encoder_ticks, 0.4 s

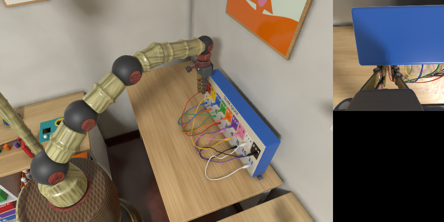R joints -12 51 6 48 -1 73 21, 824 163 163, 4 -1 -100, -15 -99 0, 11. Torso joints 73. Camera 242 -584 989, 29 62 -72, 88 -48 -6
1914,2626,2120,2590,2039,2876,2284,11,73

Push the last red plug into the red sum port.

1917,2637,2114,2576,2038,2876,2280,0,73
